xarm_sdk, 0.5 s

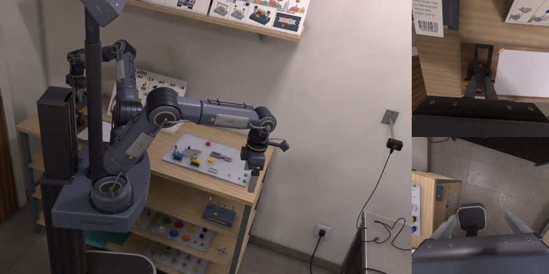R 528 -188 360, 0 0 -100, 0 -100 0, 110. L -270 633 159, 0 0 -100, 94 -35 0, 17. Base. Camera 272 -1218 1136, 7 85 -52, 99 -1 13
right.set_servo_cartesian([527.5, -188.3, 359.6, 179.9, 0.0, -0.1])
right.set_gripper_position(850)
left.set_servo_cartesian([-269.8, 633.2, 159.3, -179.9, -0.1, 69.3])
left.set_gripper_position(132)
base.move(0.0, 0.0, 0.0)

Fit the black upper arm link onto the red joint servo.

right.set_servo_cartesian([527.6, -188.5, 359.6, 180.0, 0.0, -0.1])
left.set_servo_cartesian([-269.6, 632.6, 147.9, -179.9, 0.0, 69.0])
left.set_gripper_position(63)
base.move(0.1, -0.1, 0.0)
